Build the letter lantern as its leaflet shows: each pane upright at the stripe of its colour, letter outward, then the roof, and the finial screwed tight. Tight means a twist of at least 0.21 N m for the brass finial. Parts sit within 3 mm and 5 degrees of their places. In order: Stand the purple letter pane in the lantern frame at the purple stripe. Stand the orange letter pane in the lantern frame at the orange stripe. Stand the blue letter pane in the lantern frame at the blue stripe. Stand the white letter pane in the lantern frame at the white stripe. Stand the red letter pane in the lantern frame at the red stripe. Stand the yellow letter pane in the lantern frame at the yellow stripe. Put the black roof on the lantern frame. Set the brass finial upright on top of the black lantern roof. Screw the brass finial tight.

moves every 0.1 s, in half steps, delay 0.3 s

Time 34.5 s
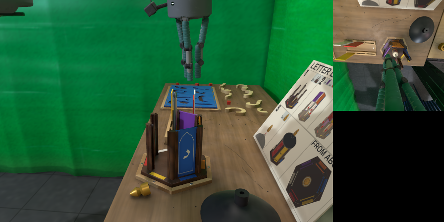C519 R515531416508599512568503427016e472420380

R520504622522460490500
R519510621524460492500
R518526615521462492500
R518546607518466489500
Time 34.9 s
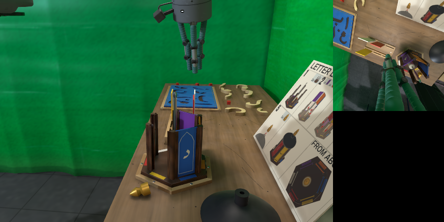C519 R519531443509595528587506451016e475427388

R513558591515470489500
R511558572511476491500
R510546549508484491500
R508530531507490493500
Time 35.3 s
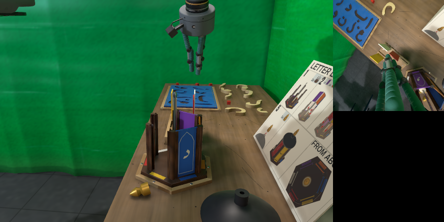C519 R522539467506591542597504478016e481441398

R505514518
hold
R500502503501498499500
hold
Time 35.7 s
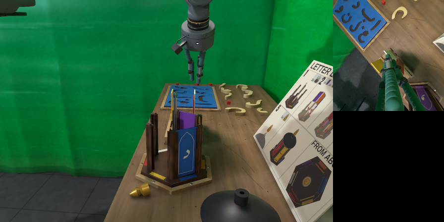C519 R523547476505589546599500489016e484455403

hold
hold
R500516503500500500516
R499536507500498500500
R498552514500496500500
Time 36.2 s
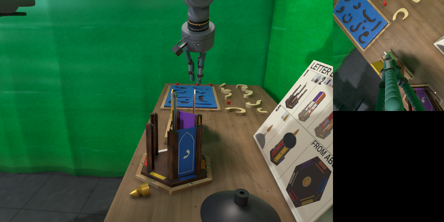C519 R524548477505588547599499490016e484456404

R500558521500496500500
R501548520
R501530514
R502514507
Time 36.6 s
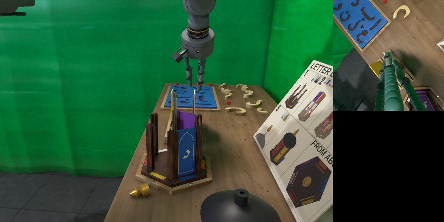C519 R523555479504588546600500491031e485463405

hold
hold
hold
R500498500500500500468
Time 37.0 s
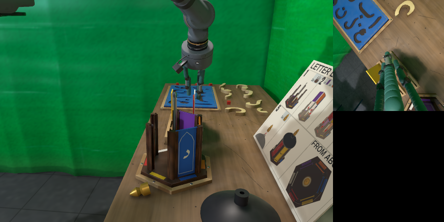C519 R523562482504589546600500492032e485472407

hold
R500500500
hold
hold
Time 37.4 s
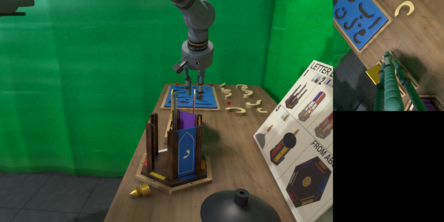C519 R524562482504588546600500492030e485472407

hold
hold
hold
R500498500
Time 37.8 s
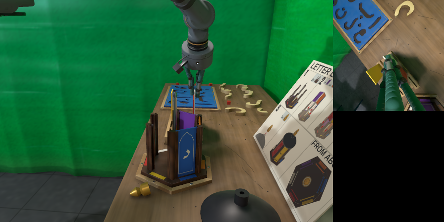C519 R524562482504588546600500492010e485472407

R500484500
R501466501
R500438500
R500414500
